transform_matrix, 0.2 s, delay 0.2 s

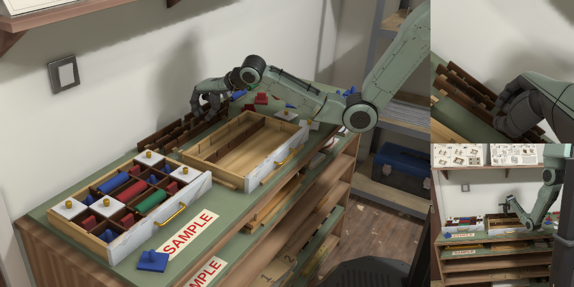R 734 -56 104, 23 -10 -97, 89 -37 25, 18, tips 20 37 148, 31 75 149, 8 74 150, -13 48 80. Base. Camera 392 1222 777, 20 -84 -51, -97 -23 -1
matrix: 0.387 0.894 0.226 0.734 0.922 -0.373 -0.103 -0.056 -0.008 0.248 -0.969 0.104; gripper: 0.018; thumb: 0.020 0.037 0.148; index: 0.031 0.075 0.149; middle: 0.008 0.074 0.150; ring: -0.013 0.048 0.080
base: 0.000 0.000 0.000

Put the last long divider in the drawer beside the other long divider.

matrix: 0.394 0.875 0.281 0.753 0.919 -0.374 -0.124 -0.063 -0.003 0.307 -0.952 0.077; index: 0.031 0.074 0.149
